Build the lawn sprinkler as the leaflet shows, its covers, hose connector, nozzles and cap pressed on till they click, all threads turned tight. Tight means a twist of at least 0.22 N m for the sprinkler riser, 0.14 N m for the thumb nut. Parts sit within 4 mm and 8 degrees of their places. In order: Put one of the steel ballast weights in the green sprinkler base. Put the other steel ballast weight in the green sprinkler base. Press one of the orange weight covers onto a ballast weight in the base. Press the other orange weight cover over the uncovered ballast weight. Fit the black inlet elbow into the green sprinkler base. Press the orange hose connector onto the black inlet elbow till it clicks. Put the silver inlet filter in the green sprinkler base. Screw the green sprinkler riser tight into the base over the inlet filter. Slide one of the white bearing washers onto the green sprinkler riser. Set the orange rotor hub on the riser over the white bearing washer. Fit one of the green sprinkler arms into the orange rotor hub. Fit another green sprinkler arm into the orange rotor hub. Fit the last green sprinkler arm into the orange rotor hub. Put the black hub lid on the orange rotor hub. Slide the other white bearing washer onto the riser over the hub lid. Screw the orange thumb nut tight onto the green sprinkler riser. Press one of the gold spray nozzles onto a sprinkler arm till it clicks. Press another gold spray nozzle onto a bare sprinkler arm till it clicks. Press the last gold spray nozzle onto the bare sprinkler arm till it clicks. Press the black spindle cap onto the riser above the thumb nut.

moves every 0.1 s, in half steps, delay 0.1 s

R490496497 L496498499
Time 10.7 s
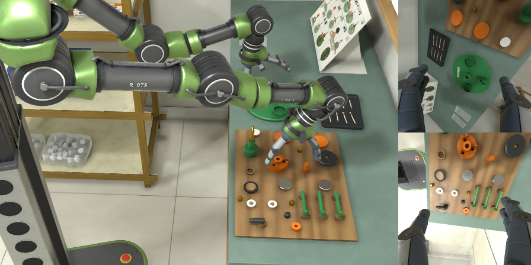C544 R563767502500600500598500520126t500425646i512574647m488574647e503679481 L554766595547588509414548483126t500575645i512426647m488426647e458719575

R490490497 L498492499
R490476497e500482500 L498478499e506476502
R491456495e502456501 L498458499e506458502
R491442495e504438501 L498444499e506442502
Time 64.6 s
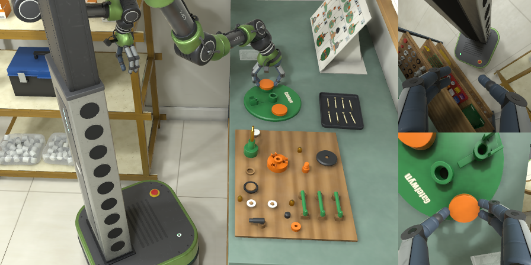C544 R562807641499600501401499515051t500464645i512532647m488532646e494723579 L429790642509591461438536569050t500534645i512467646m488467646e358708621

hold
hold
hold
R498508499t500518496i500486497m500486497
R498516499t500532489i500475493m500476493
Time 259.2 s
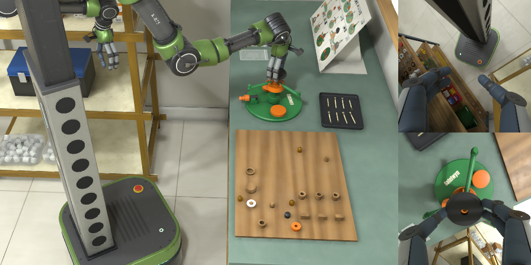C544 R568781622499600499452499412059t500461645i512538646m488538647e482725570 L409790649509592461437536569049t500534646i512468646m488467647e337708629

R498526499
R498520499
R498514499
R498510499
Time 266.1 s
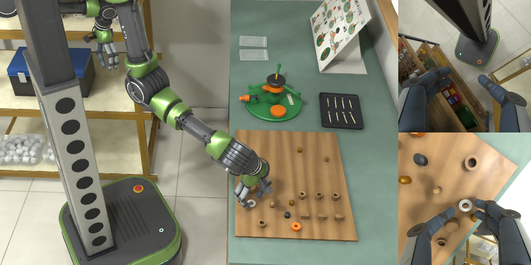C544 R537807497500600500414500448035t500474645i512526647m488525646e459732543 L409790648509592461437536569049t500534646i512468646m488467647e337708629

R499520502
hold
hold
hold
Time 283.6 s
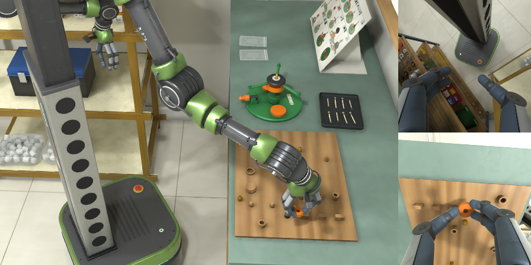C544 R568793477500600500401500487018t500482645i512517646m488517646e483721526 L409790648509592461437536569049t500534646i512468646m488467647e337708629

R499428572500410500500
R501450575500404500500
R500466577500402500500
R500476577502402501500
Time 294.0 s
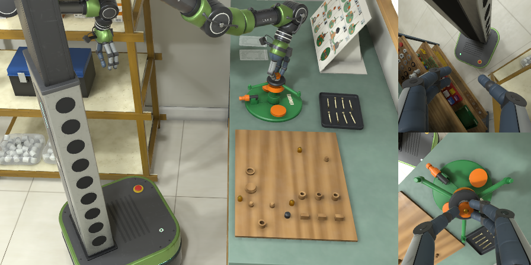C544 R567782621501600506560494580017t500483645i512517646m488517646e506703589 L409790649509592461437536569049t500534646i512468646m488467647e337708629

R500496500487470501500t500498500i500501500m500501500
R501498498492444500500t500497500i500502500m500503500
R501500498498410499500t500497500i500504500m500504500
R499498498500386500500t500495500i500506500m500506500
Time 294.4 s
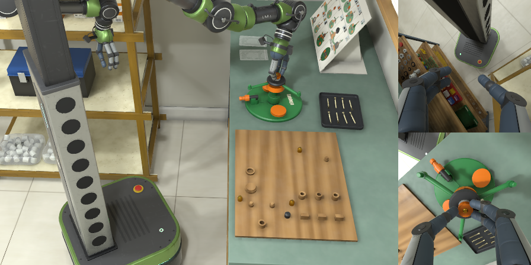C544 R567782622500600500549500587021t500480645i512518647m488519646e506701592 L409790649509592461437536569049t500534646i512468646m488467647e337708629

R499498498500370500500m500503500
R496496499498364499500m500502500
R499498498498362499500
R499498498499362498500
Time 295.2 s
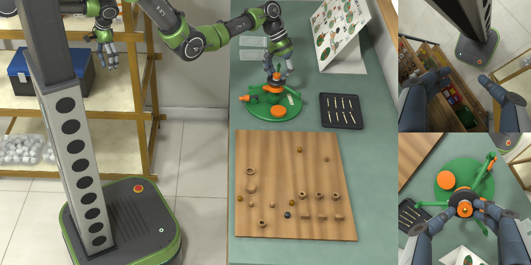C544 R568782622499600500418499557032t500475645i512524647m488524646e484721581 L409790649509592461437536569049t500534646i512468646m488467647e337708629

R500498500501376498500
R501498498501394498500t500504500i500496500m500496500
R500498500501430498500t500505500i500495500m500495500
R501500498501462498500t500505500i500495500
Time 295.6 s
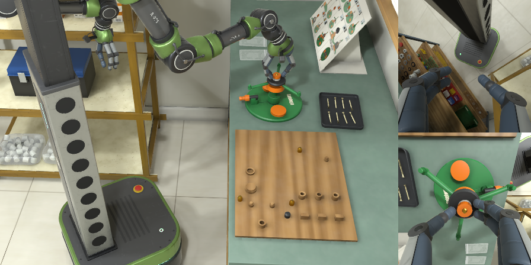C544 R568782622499600500401499489030t500476645i512523647m488523646e478725573 L409790649509592461437536569049t500534646i512468646m488467647e337708629

Rt500505500i500495500m500495500
Rt500505500i500495500m500495500
Rt500499500i500495500m500499500
Rt500502499i500498499m500498499
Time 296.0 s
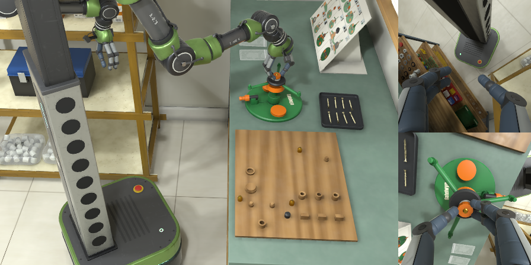C544 R568782622500600500404500473020t500481646i512518647m488518647e477726572 L409790649509592461437536569049t500534646i512468646m488467647e337708629

Rt500507497i500496498m500495498
Rt500511496i500494497m500493497
Rt500509497i500496498m500495498
R499498498500504500500i500496499
R497498497500526500500i500495499
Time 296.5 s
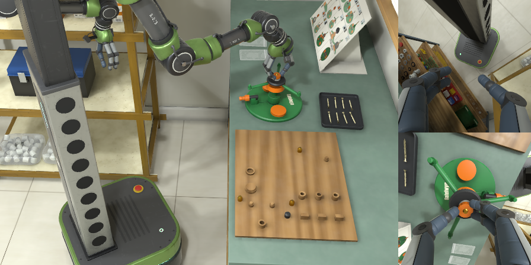C544 R568782622500600500404500473018t500482645i512517646m488517646e477726572 L409790649509592461437536569049t500534646i512468646m488467647e337708629

R497498497500554500500m500494499
R497498497500590500500
R497498497500616500500m500494498
R499498498499632498500i500494498m500494498
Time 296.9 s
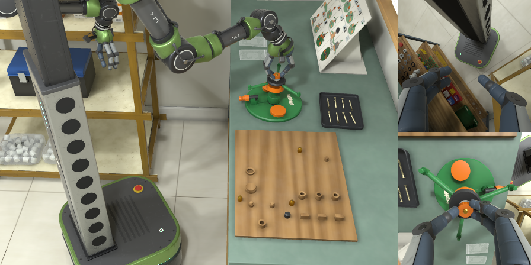C544 R568782622499600500400499505018t500482645i512517646m488517646e478725574 L409790649509592461437536569049t500534646i512468646m488467647e337708629

R498498499499638498500t500509497m500493498
R498498499499638498500t500510497i500493498
R498498499498638499500
R498498499498640499500
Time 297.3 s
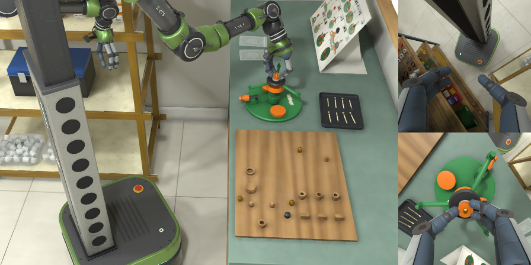C544 R567783621500600500432499573018t500482645i512516646m488517646e485720582 L409790649509592461437536569049t500534646i512468646m488467647e337708629

R498498499500640500500
R498498499500640500500
R498498499500636500500
R498498499499626502500
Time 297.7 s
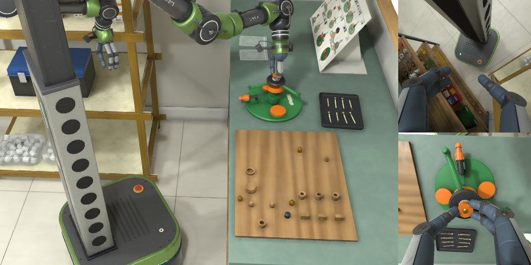C544 R567783621501600500504500600018t500482645i512516646m488517646e497710589 L409790649509592461437536569049t500534646i512468646m488467647e337708629

R499498498499608502500
R499498498499574502500
hold
hold
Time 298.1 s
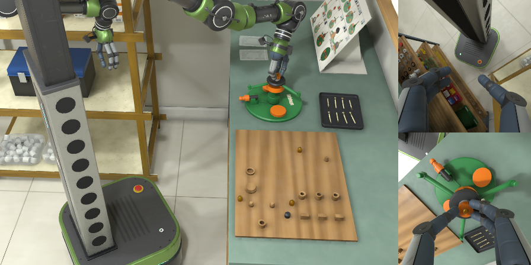C544 R567783621500600499557501582017t500482645i512517647m488517646e508699592 L409790649509592461437536569049t500534646i512468646m488467647e337708629

hold
Rt500508497i500494498
Rt500506498i500495498m500495498
Rt500503499i500497499m500497499
R498498499502498501500t500501500i500499500m500499500
R498498499502482501500t500499500i500501500m500501500
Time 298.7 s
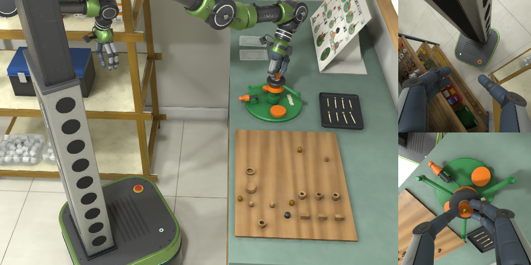C544 R567783621500600499560501580018t500482645i512517646m488517646e509698592 L409790649509592461437536569049t500534646i512468646m488467647e337708629

R499498498500458500500t500498500i500503500m500503500
R501498498501426498500t500497500i500504500m500504500
R501498498501398498500t500495500i500506500m500506500
R498498499500378500500
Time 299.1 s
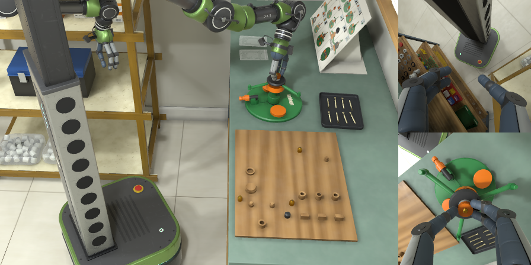C544 R568782621500600500543500590024t500479645i512520647m488520647e506701592 L409790649509592461437536569049t500534646i512468646m488467647e337708629

R498498499500366500500
R499498498498362499500i500501500m500501500
R499498498498362499500
R499498498499362498500
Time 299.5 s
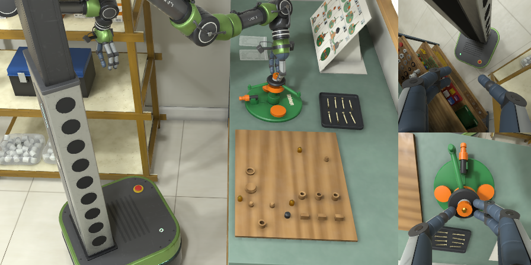C544 R568782622499600501473499596032t500475646i512524647m488524647e494712588 L409790649509592461437536569049t500534646i512468646m488467647e337708629

R499498498501362498500
R499500498501362498500
R499498498501362498500
R499498498501370498500
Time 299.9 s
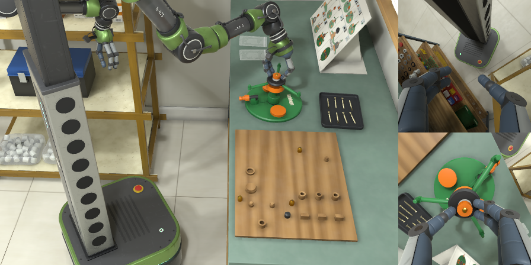C544 R568782622499600500413499549032t500475646i512524647m488524647e483722579 L409790649509592461437536569049t500534646i512468646m488467647e337708629

R501498498501382498500
R501498498501410498500t500505500i500495500m500495500
R501500498501446498500
Rt500505500i500495500m500495500
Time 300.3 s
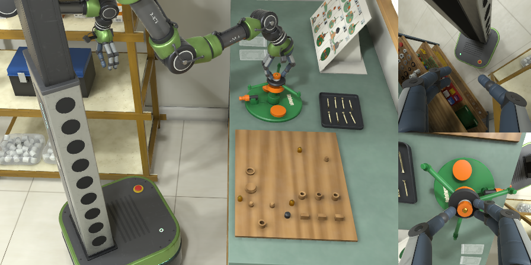C544 R568782622499600500401499483030t500476646i512523647m488523647e478725573 L409790649509592461437536569049t500534646i512468646m488467647e337708629

Rt500505500i500495500m500495500
Rt500505500i500495500m500495500
Rt500500499i500498500m500499500
Rt500504498i500497498m500497498
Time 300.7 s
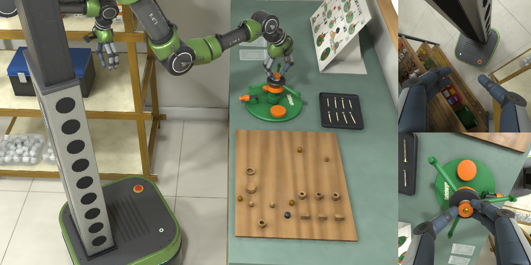C544 R568782622500600500404500473020t500481646i512518647m488519647e477726572 L409790649509592461437536569049t500534646i512468646m488467647e337708629

Rt500508496i500494497m500494497
Rt500512496i500492497m500492497
hold
R498496499500514500500t500510497
R497496497500540500500m500492498
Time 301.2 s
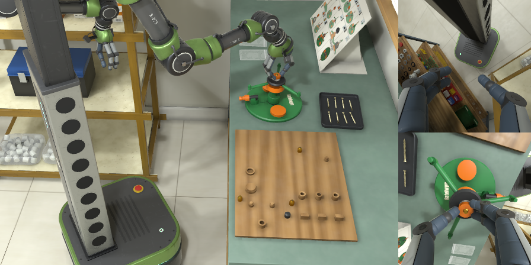C544 R568783622500600500404500473018t500483645i512517646m488518646e477726572 L409790649509592461437536569049t500534646i512468646m488467647e337708629

R497498497500572500500
R497498497500602500500
R498498499501624498500
R498498499499636498500
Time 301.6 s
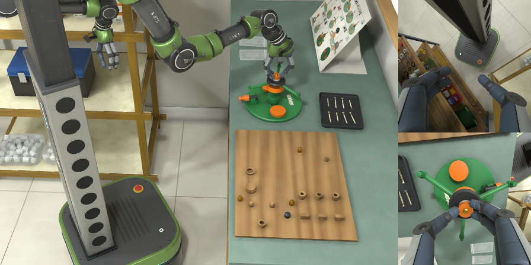C544 R568783621499600500401499514018t500482645i512517646m488517646e479725574 L409790649509592461437536569049t500534646i512468646m488467647e337708629

R498498499499640498500
R498498499498640499500
R498498499498640499500
R498498499498638499500
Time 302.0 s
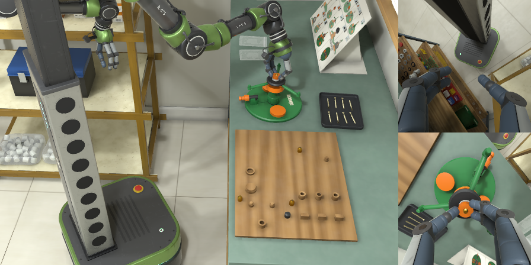C544 R568783621500600501439499580017t500482645i512517646m488517646e487719583 L409790649509592461437536569049t500534646i512468646m488467647e337708629

R498498499498638501500
R499498498499640502500
R497496497499632502500
R497496497499620502500
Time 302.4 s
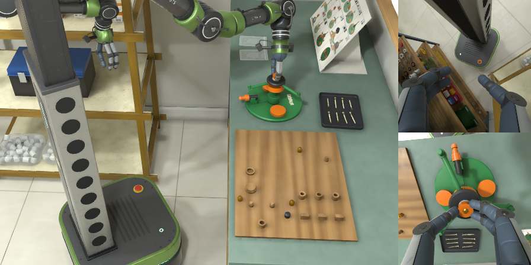C544 R568783621501600500513500599017t500482645i512517646m488517646e499708590 L409790649509592461437536569049t500534646i512468646m488467647e337708629

R497496497499592502500
R497496497499556502500
hold
hold
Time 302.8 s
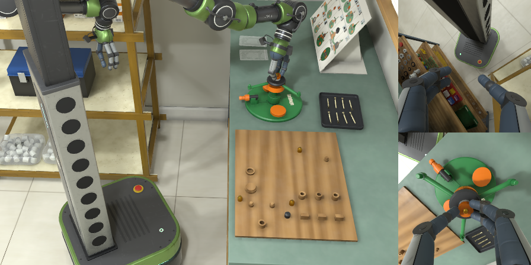C544 R567783621500600499558501581017t500482645i512517646m488517646e508699592 L409790649509592461437536569049t500534646i512468646m488467647e337708629

R496498499502502501500
hold
hold
R498496499500498500500t500507497i500494498m500494498
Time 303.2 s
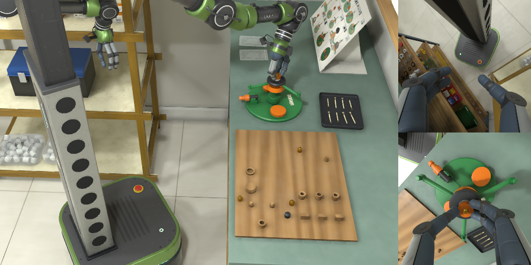C544 R567783621500600500560500580017t500483645i512517646m488517646e509698592 L409790649509592461437536569049t500534646i512468646m488467647e337708629

R498496499500492500500t500502499i500498499m500498499
R498496499500468500500t500499500i500501500m500501500
R499498498500438500500t500498500i500502500m500502500
R498498499502402501500t500497500i500503500m500503500
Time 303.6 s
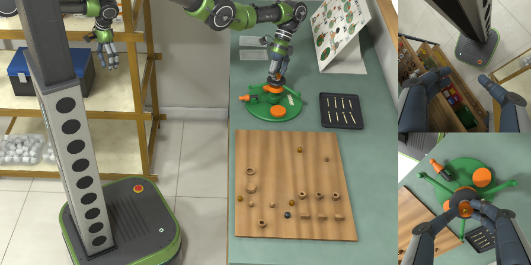C544 R567783621500600500552500585020t500481645i512518647m488518647e508699592 L409790649509592461437536569049t500534646i512468646m488467647e337708629

R499498498500376500500t500496500i500504500m500505500
R499498498500360500500t500495500i500504500
R499498498498352499500i500503500
R499498498498350499500t500498500i500502500
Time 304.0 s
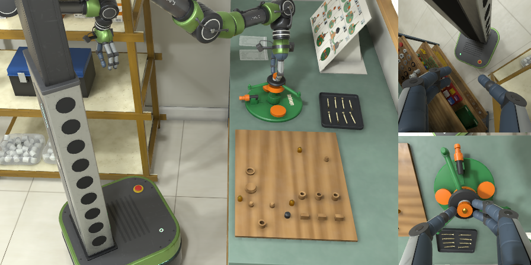C544 R568783622500600501486499599030t500476645i512522647m488523647e498709590 L409790649509592461437536569049t500534646i512468646m488467647e337708629

R499498498501350498500
R499498496501350498500
R499498498501352498500
R499498498499364498500
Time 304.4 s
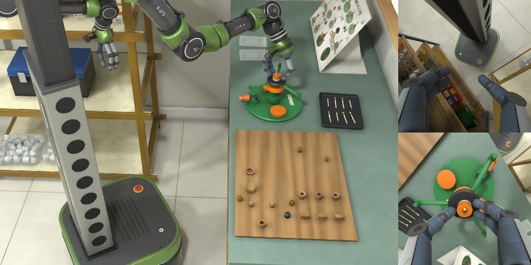C544 R568783622499600500416499555032t500475645i512524647m488524647e485720581 L409790649509592461437536569049t500534646i512468646m488467647e337708629

R500498500501384498500t500503500i500496500m500496500
R501498498501422498500t500504500i500495500m500495500
R501500498t500504500i500495500m500495500
Rt500504500i500495500m500495500
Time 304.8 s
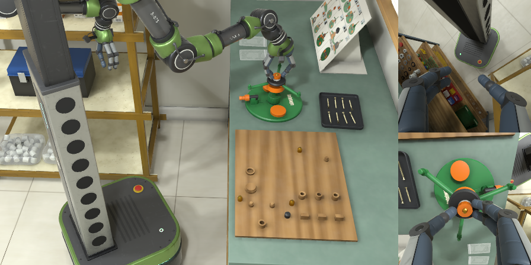C544 R568782622499600500400499497025t500478645i512520647m488520647e479725574 L409790649509592461437536569049t500534646i512468646m488467647e337708629

Rt500504500i500495500m500495500
Rt500504500i500495500m500495500
Rt500501499i500498499m500498499
Rt500505498i500496498m500496498
Rt500510496i500493497m500493497
Ri500492497m500492497
